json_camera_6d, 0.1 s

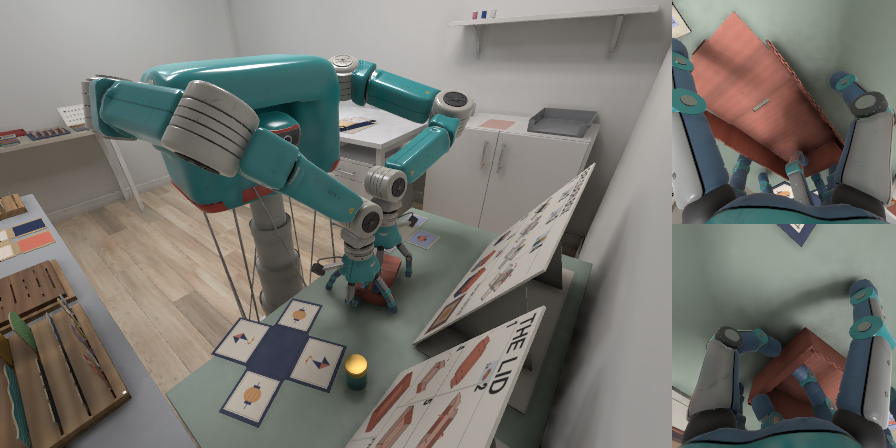R 53 165 687, 5 85 52, 48 -48 73, 14, tips 0 -13 111, 79 0 120, 0 14 110, -79 0 120. L 109 109 739, 2 91 41, 96 9 -25, 110, tips 0 63 123, 96 0 109, 0 -61 124, -88 0 115. Base. Camera 508, -5 -85 -52
{"right": {"position": [0.053, 0.165, 0.687], "rotation": [-0.874, -0.214, 0.437, 0.484, -0.478, 0.733], "gripper": 0.014, "thumb": [0.000, -0.013, 0.111], "index": [0.079, 0.000, 0.120], "middle": [0.000, 0.014, 0.110], "ring": [-0.079, 0.000, 0.120]}, "left": {"position": [0.109, 0.109, 0.739], "rotation": [0.267, -0.404, 0.875, 0.963, 0.093, -0.251], "gripper": 0.110, "thumb": [0.000, 0.063, 0.123], "index": [0.096, 0.000, 0.109], "middle": [0.000, -0.061, 0.124], "ring": [-0.088, 0.000, 0.115]}, "base": [0.000, 0.000, 0.000]}

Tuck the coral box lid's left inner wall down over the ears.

{"right": {"position": [0.053, 0.165, 0.687], "rotation": [-0.878, -0.210, 0.431, 0.476, -0.480, 0.737], "gripper": 0.012, "thumb": [0.000, -0.013, 0.111], "index": [0.088, 0.000, 0.114], "middle": [0.000, 0.013, 0.109], "ring": [-0.088, 0.000, 0.114]}, "left": {"position": [0.109, 0.110, 0.740], "rotation": [0.267, -0.409, 0.872, 0.963, 0.093, -0.252], "gripper": 0.109, "thumb": [0.000, 0.063, 0.123], "index": [0.096, 0.000, 0.108], "middle": [0.000, -0.061, 0.123], "ring": [-0.089, 0.000, 0.114]}, "base": [0.000, 0.000, 0.000]}
